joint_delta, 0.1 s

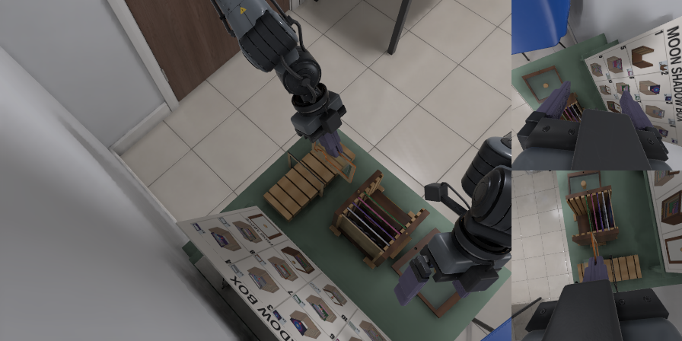R joints 65 25 -96 106 -50 -18 68, 362 60 223, -1 49 -87, 100 1 0, 2. L joints 4 12 4 125 25 -104 32, 476 362 350, 44 12 -89, 78 -55 31, 94. Torso joints 658. Base. Camera 668 272 1039, -18 -33 -93, -73 68 -10

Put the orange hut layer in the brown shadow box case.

R493415507457484473536498 L500500500500500500499500 B500500500
